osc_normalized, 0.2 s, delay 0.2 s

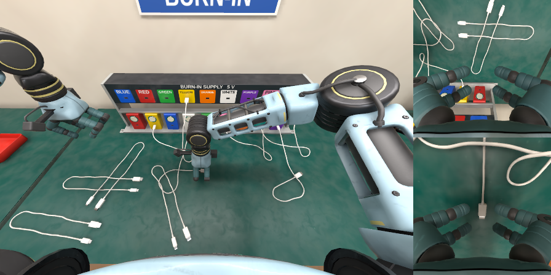R 383 17 24, 0 -2 -100, 100 -1 0, 34, tips 19 -25 110, 19 25 109, -19 25 109, -19 -25 109. L 400 346 211, 0 0 -100, -1 100 0, 34, tips 19 25 110, 19 -25 109, -19 -25 109, -19 25 110. Base. Head 0 50. Camera 130 1 521, 64 0 -77, 0 -100 0

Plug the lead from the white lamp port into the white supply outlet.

[0.002, 0.036, 0.007, 0.000, 0.000, 0.000, 0.40, 0.000, 0.000, 0.000, 0.000, 0.000, 0.000, 0.000, 0.000, 0.000, 0.000, 0.000, 0.000, 0.000, 0.000, 0.000, 0.000, 0.000, 0.000, 0.39, 0.000, 0.000, 0.000, 0.000, 0.000, 0.000, 0.000, 0.000, 0.000, 0.000, 0.000, 0.000, 0.000, 0.000, 0.000, 0.000, 0.000]
